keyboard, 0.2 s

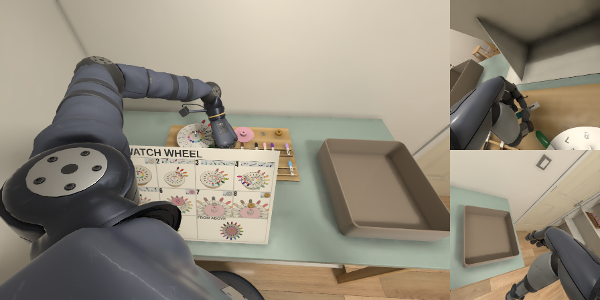R 422 228 114, 0 100 0, 68 0 74, 96, tips 15 -12 123, 21 106 124, 4 106 125, -13 107 122, -28 104 102. L -16 584 445, -2 100 -3, -46 2 89, 0, tips 18 -36 107, 19 -55 108, 6 -43 70, -10 -41 63, -21 -39 56. Base. Head 43 51. Camera 645, 0 78 62, 100 0 0

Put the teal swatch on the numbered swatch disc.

L> a18 r4 w9 e22
